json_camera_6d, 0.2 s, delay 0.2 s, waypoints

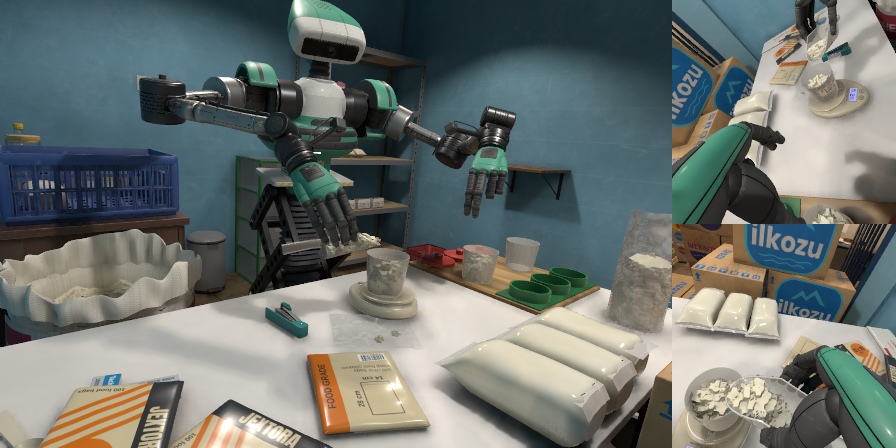R 14 14 724, 33 89 33, 34 21 -92, 51, tips 16 12 125, 21 78 126, 4 77 126, -13 76 121, -27 74 109. L 310 -39 895, -7 97 23, 41 -19 89, 96, tips 15 12 123, 24 -106 124, 6 -106 126, -10 -40 66, -21 -39 60. Base. Camera 1083, 7 -97 -22
{"right": {"position": [0.014, 0.014, 0.724], "rotation": [0.882, -0.413, 0.227, 0.336, 0.214, -0.917], "gripper": 0.051, "thumb": [0.016, 0.012, 0.125], "index": [0.021, 0.078, 0.126], "middle": [0.004, 0.077, 0.126], "ring": [-0.013, 0.076, 0.121], "little": [-0.027, 0.074, 0.109]}, "left": {"position": [0.310, -0.039, 0.895], "rotation": [-0.910, -0.154, 0.385, 0.410, -0.187, 0.893], "gripper": 0.096, "thumb": [0.015, 0.012, 0.123], "index": [0.024, -0.106, 0.124], "middle": [0.006, -0.106, 0.126], "ring": [-0.010, -0.040, 0.066], "little": [-0.021, -0.039, 0.060]}, "base": [0.000, 0.000, 0.000]}

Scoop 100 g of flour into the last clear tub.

{"right": {"position": [0.037, 0.013, 0.732], "rotation": [0.882, -0.411, 0.230, 0.339, 0.214, -0.916], "gripper": 0.037, "thumb": [0.018, 0.069, 0.102], "index": [0.020, 0.046, 0.116], "middle": [0.004, 0.057, 0.120], "ring": [-0.012, 0.069, 0.120], "little": [-0.027, 0.073, 0.109]}, "left": {"position": [0.310, -0.039, 0.896], "rotation": [-0.910, -0.154, 0.385, 0.410, -0.187, 0.893], "gripper": 0.096, "thumb": [0.015, 0.013, 0.122], "index": [0.024, -0.106, 0.124], "middle": [0.006, -0.107, 0.125], "ring": [-0.010, -0.039, 0.066], "little": [-0.021, -0.039, 0.059]}, "base": [0.000, 0.000, 0.000]}
